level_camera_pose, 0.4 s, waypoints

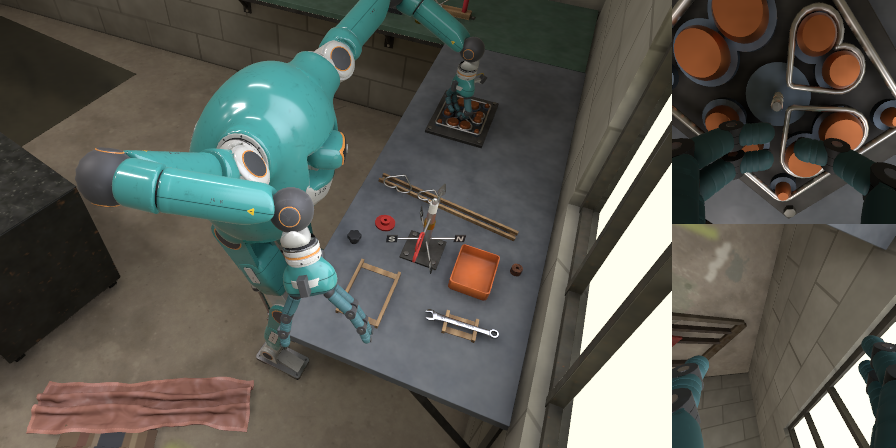R -1 802 445, 24 85 -47, 95 -30 -5, 126, tips 0 -75 146, 12 74 147, -12 74 147. L 423 1042 1401, 0 100 0, 38 0 -93, 14, tips 0 16 130, 12 -15 131, -12 -15 130. Base. Camera 1075, 2 75 66, 100 -2 0
R500700361524585453595470495126t500500500i500500500m500500500 L606760600500600500538500407014t500500500i500500500m500500500 B500500500

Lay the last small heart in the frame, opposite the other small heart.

L605745592505600496533494406015t500501500i500500499
